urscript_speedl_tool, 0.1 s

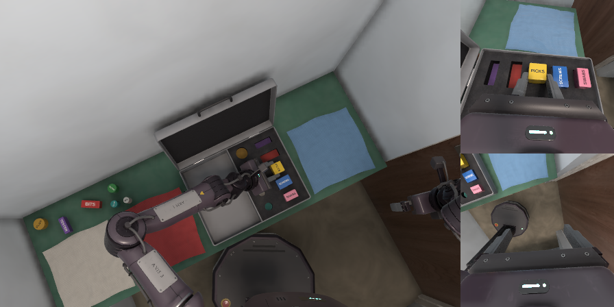R 504 977 43, 0 100 0, 97 0 24, 110. L 149 1237 164, 67 67 32, 44 0 -90, 37. Base. Camera 2110, 0 98 18, 100 0 0

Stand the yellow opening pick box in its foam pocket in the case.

speedl(in_tool([0.000, 0.000, 0.000, 0.00, 0.00, 0.00]), a=5) # right
rq_move(0) # right
speedl(in_tool([-0.013, -0.001, 0.010, 0.00, 0.00, 0.00]), a=5) # left
rq_move(174) # left
set_base([0.000, 0.000, 0.00])
